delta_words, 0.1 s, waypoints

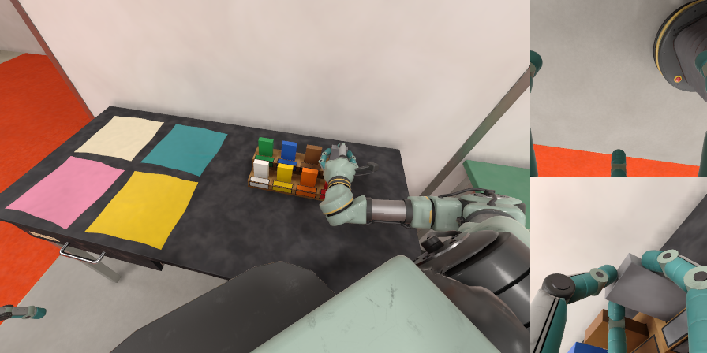R 238 495 546, 23 6 97, 2 100 -7, 36, tips 0 -10 147, 31 15 149, -31 15 149. L -501 498 52, 0 100 0, 88 0 48, 142, tips 0 82 147, 71 -41 147, -71 -41 147. Base. Head -28 49. Camera 1449, 0 75 66, 100 0 0

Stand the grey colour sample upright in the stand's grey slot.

R right 2 down 4 near 1 close 15t500500500i489498498m510497498 L right 0 tipaway 0 B500500500 E505498
